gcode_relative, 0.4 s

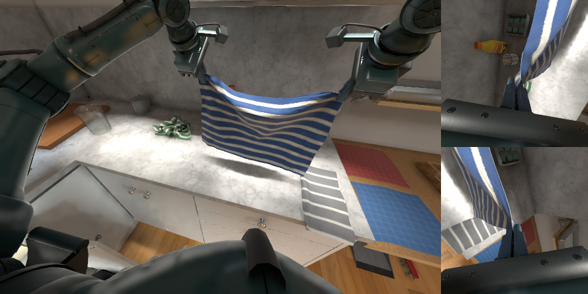R 526 -208 1283, 58 -9 -81, 80 -13 59, 2. L 584 172 1282, 59 -8 -81, -80 12 -59, 2. Base. Head 12 42. Camera 111 18 1432, 73 15 -67, 21 -98 0

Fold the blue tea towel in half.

T1 G91 G1 X36.3 Y6.7 Z-11.2 A-0.1 B-0.2 C1.8 S0.0
T2 G91 G1 X25.4 Y12.3 Z-11.1 A0.1 B-0.2 C1.7 S1.9
